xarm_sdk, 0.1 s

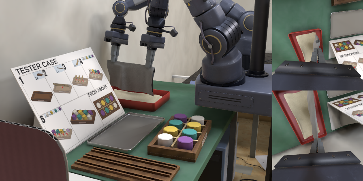R 564 100 188, 3 25 -97, 13 96 25, 2. L 374 125 186, 11 17 -98, 12 98 18, 2. Base. Camera -260 1304 472, 49 -83 -28, -86 -50 -2
right.set_servo_cartesian([564.0, 100.0, 187.7, 165.5, -0.4, 172.6])
right.set_gripper_position(16)
left.set_servo_cartesian([374.2, 125.3, 186.5, 169.6, 5.2, 171.8])
left.set_gripper_position(15)
base.move(0.0, 0.0, 0.0)

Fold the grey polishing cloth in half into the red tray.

right.set_servo_cartesian([567.9, 125.5, 186.0, 164.5, 0.0, 177.3])
right.set_gripper_position(39)
left.set_servo_cartesian([375.1, 133.8, 183.8, 168.6, 5.6, 176.4])
left.set_gripper_position(36)
base.move(0.1, 0.0, 0.0)
